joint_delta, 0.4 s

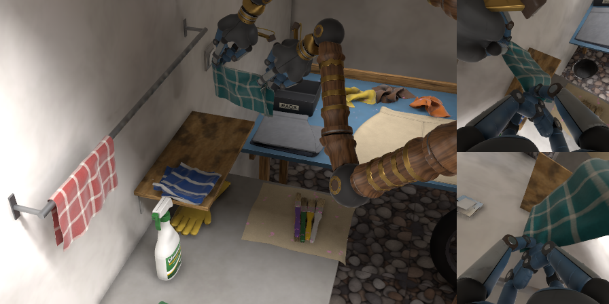R joints 55 90 -93 99 69 -68 -23, 835 -336 1368, 47 -1 -88, 29 95 15, 0, tips 0 -4 175, -26 0 110, 0 15 180, 17 0 141. L joints -26 37 -31 103 -8 -99 122, 668 -273 1367, 66 -23 -71, -35 -94 -2, 0, tips 0 1 172, -27 0 110, 0 -17 180, 14 0 140. Torso joints 670. Base. Camera 279 1205 2206, 26 -76 -59, -95 -32 -1

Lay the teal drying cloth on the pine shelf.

R483486469474480523432501t500506496i500500503m500487493r507500490 L473487503450463549580500t500497498i501500504m500512494r506500489 B500500500
